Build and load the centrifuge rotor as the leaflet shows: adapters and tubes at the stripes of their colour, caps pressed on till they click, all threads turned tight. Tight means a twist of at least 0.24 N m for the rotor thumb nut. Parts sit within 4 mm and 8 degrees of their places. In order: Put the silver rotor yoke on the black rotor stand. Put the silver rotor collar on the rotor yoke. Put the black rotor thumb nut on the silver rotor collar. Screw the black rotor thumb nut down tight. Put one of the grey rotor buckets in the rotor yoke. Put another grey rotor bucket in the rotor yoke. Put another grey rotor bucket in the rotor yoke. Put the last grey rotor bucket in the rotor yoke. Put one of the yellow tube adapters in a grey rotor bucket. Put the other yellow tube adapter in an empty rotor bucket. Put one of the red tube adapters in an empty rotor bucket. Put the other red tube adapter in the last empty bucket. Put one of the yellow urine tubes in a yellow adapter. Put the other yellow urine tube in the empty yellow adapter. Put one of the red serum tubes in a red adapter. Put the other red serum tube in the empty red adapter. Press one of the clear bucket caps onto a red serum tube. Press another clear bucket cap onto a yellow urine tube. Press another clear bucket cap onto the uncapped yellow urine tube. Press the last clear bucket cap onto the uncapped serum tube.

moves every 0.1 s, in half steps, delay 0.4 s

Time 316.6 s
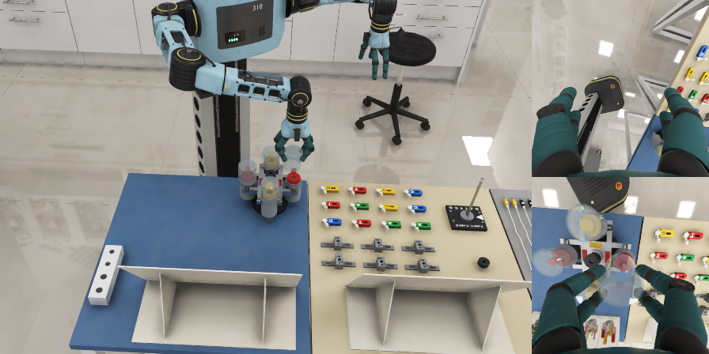C543 R525752550498600501600502504039t519473630i519528631m481527631r481474630e451682555 L593726642500600500522500402112t519566631i519434631m481434631r481566631e586692716

hold
hold
hold
hold
R496500501
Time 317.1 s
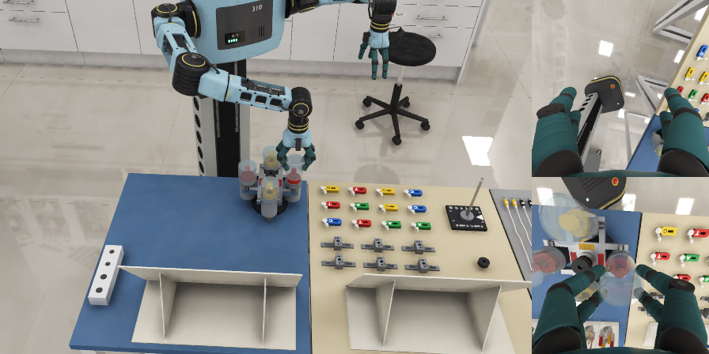C543 R526758550500600500600500503039t519473630i519528631m481527631r481474630e451684556 L593726642500600500522500402112t519566631i519434631m481434631r481566631e586692716

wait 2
R498506500499500504500
R500512500501500508500
R504520501500500512500
R506520501500500512500
R504518501500500510500
R502514502
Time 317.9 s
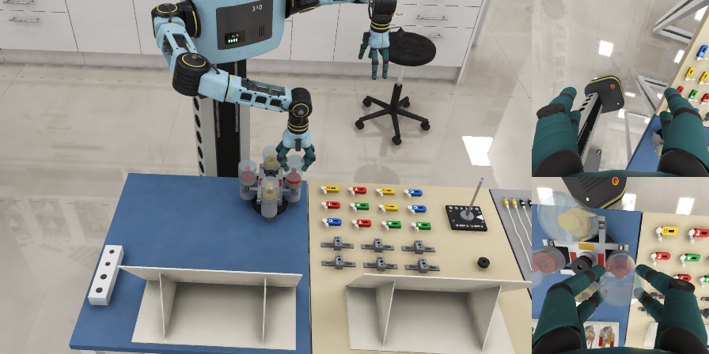C543 R526759550499600500600501503039t519473630i519528631m481527631r481474630e452685556 L593726642500600500522500402112t519566631i519434631m481434631r481566631e586692716

R498510502
R496506501
R492502501
R490500500498500498500
R488500500499500494500
